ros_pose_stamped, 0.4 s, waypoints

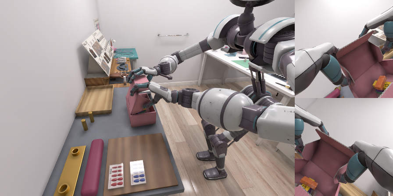R 736 45 973, 68 39 -62, 51 35 78, 69, tips 21 15 153, 30 106 154, 6 103 154. L 708 210 974, 77 -15 -62, -60 17 -79, 76, tips 21 -9 154, 30 -106 154, 6 -105 154. Base. Camera 696 833 1375, -4 -84 -54, -100 4 0
right_pose: {position: {x: 0.7362, y: 0.0450, z: 0.9732}, orientation: {x: 0.432, y: 0.789, z: 0.372, w: 0.229}}
right_gripper: {position: 0.0691}
right_thumb: {thumb_x: 0.0214, thumb_y: 0.0149, thumb_z: 0.1531}
right_index: {index_x: 0.0297, index_y: 0.1058, index_z: 0.1545}
right_middle: {middle_x: 0.0060, middle_y: 0.1030, middle_z: 0.1542}
left_pose: {position: {x: 0.7081, y: 0.2100, z: 0.9737}, orientation: {x: -0.555, y: 0.708, z: -0.330, w: 0.287}}
left_gripper: {position: 0.0756}
left_thumb: {thumb_x: 0.0211, thumb_y: -0.0095, thumb_z: 0.1537}
left_index: {index_x: 0.0300, index_y: -0.1057, index_z: 0.1544}
left_middle: {middle_x: 0.0058, middle_y: -0.1051, middle_z: 0.1542}
base: {forward: 0.0000, left: 0.0000, turn_left: 0.000}

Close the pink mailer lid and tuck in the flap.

right_pose: {position: {x: 0.7173, y: 0.0336, z: 0.9492}, orientation: {x: 0.413, y: 0.789, z: 0.373, w: 0.261}}
right_gripper: {position: 0.0400}
right_thumb: {thumb_x: 0.0224, thumb_y: 0.0298, thumb_z: 0.1520}
right_index: {index_x: 0.0296, index_y: 0.0894, index_z: 0.1538}
right_middle: {middle_x: 0.0060, middle_y: 0.0914, middle_z: 0.1534}
left_pose: {position: {x: 0.6868, y: 0.2109, z: 0.9498}, orientation: {x: -0.538, y: 0.708, z: -0.327, w: 0.318}}
left_gripper: {position: 0.0638}
left_thumb: {thumb_x: 0.0213, thumb_y: -0.0153, thumb_z: 0.1531}
left_index: {index_x: 0.0299, index_y: -0.1020, index_z: 0.1544}
left_middle: {middle_x: 0.0058, middle_y: -0.1037, middle_z: 0.1542}
base: {forward: 0.0001, left: -0.0002, turn_left: 0.000}
